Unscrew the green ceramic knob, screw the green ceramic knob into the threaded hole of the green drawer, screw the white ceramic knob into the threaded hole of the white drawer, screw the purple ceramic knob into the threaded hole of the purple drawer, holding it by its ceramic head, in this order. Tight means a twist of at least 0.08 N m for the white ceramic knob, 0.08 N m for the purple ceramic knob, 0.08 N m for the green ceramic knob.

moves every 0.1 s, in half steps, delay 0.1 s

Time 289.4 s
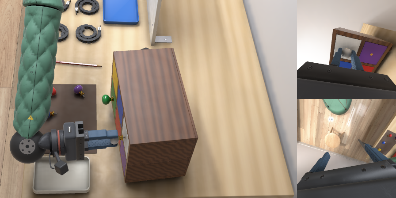C553 R356710441500600500579500562110e258663363 L510766417599500516498600509029e449694515

hold
hold
L498494502451498490510
L498494502404498483507
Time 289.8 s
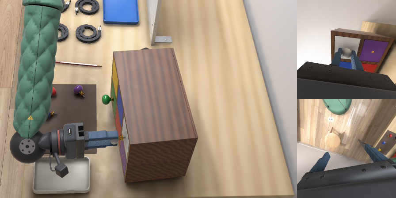C553 R356710441500600500579500562110e259663363 L510766417599500516498600507029e449694515

L498494502382500480500
L498498502380500480500e504570513
L496498499380500478500
L496496499382500478500
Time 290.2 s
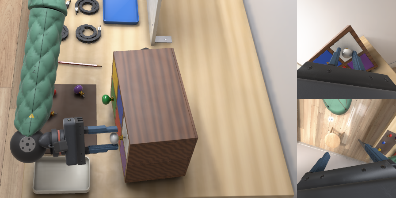C553 R356710441500600500579500562110e258663363 L510766418599501517513563423036e451708522

L498496502382500478500e498568512
L498496502382500478500
L496496501382500478500
L496496499382500478500e489564502
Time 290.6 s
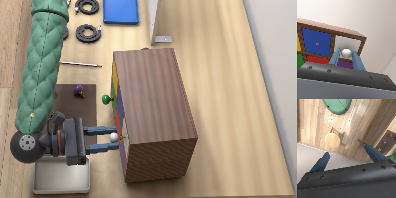C553 R356710441500600500579500562110e258663363 L510766418599501517517480403036e452720528

L496498499382500478500
L496496501380500478500
L496498501384500479500e485560501
L498496500384500479500
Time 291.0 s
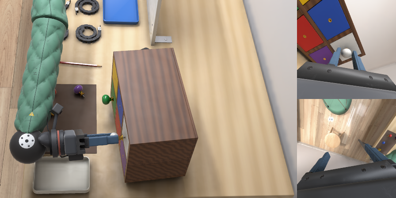C553 R356710441500600500579500562110e258663363 L509766418599500517508411455036e450732531

L498494500384500479500
L496498501384500479500e480560496
L496496501384500479500
L496496499386500479500
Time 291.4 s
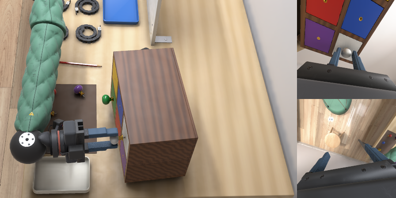C553 R356710441500600500579500562110e258663363 L510766418599500517493408538036e447744533

L496496501411500484500e480546490
L496496501443502491490
L498494500490502498500
L498496502534500505500
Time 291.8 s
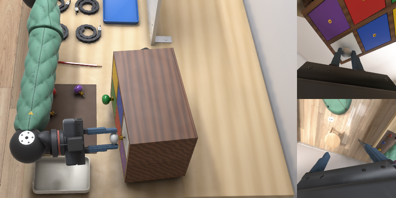C553 R356710441500600500579500562110e258663363 L509766417599501516488433573029e445750534

L498496502575500511500e506470479
L498494502603500516496
L498494502616500519500e511450474
L498494502617500517500
